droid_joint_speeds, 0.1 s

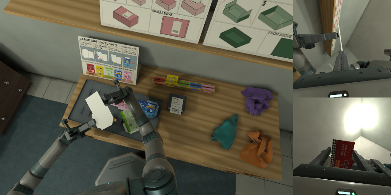R joints 22 8 -17 76 -26 98 -7, 499 -66 363, -36 56 75, -2 80 -60, 92. L joints 13 30 -49 106 -10 51 124, 418 -18 319, 2 -80 60, -36 56 75, 0. Torso joints 820. Base. Camera 179 -219 1131, 34 -10 -93, -26 -96 1

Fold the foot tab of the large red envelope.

[-0.05, 0.53, 0.12, 0.48, -0.10, -0.24, 0.24, 0.50, 0.00, 0.00, 0.00, 0.00, 0.00, 0.00, 0.00, 1.00, 0.000, 0.000, 0.000, 0.00]
